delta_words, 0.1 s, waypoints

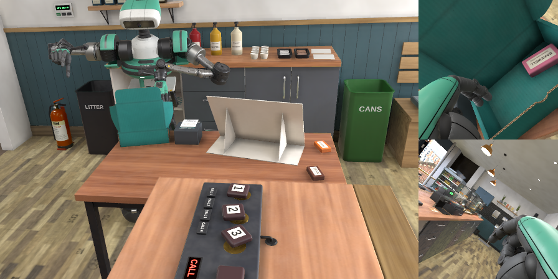R -685 427 1723, 13 72 -68, 13 -70 -71, 55, tips 15 -1 124, 15 94 125, 6 43 74, -10 40 66, -21 39 60. L -295 685 1853, 0 100 0, 1 0 100, 80, tips 15 1 125, 24 -94 126, 6 -95 125, -10 -40 66, -21 -39 59. Base. Camera 814, -2 43 90, 100 5 0

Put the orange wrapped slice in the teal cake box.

R right 0 ccw 1 close 1t500500500i500499501m500500499r500500500l500501500 L right 47 up 12 near 10 tipaway 0 close 1t500500500i500500500m500500500r500500500l500500500 B500499500
